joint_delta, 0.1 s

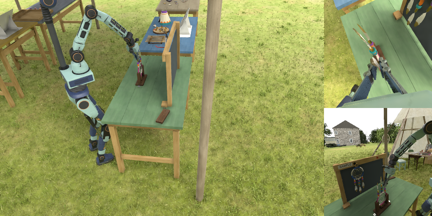R joints 8 25 -5 113 43 33 92, 553 -23 274, 33 26 -91, 63 -77 1, 11. Torso joints 403. Base. Camera -334 -1994 1360, 39 68 -62, 85 -53 -5

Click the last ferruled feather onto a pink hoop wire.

R505511506502510489487489 B500500500
